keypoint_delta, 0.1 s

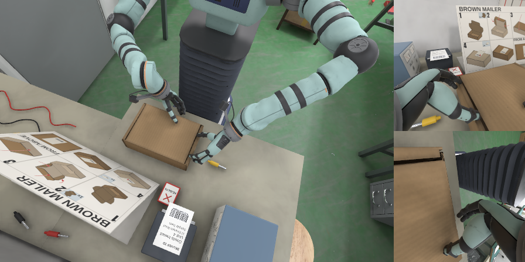R -4 641 357, 45 65 -61, 32 52 79, 58, tips 8 2 104, 17 73 106, 4 71 105. L 61 625 237, -63 74 24, 32 -3 95, 64, tips 18 -1 105, 21 -78 105, 4 -78 105. Base. Camera 1552, 9 90 42, 100 -10 0

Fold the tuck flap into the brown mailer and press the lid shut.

R501506500504509511494493487t503507501i500499500m500500500 L499507500500500497503501505t495500500i497500500m500500500 B500500500
